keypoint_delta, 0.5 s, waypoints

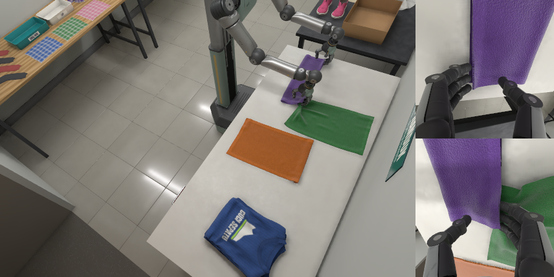R 397 1416 1137, -20 97 13, 82 24 -51, 50, tips 0 -35 145, 23 33 147, 0 33 147, -23 33 147. L 616 1432 1492, -20 97 13, -83 -23 50, 51, tips 0 35 145, 23 -33 147, 0 -34 147, -23 -33 147. Base. Camera 2266, -12 84 53, 99 14 0

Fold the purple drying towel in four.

R509484488579531452581477451t500499500i500501500m500501499r500500500 L512483492572532452582476446t500501500i500500500m500499499r500499500 B500500500
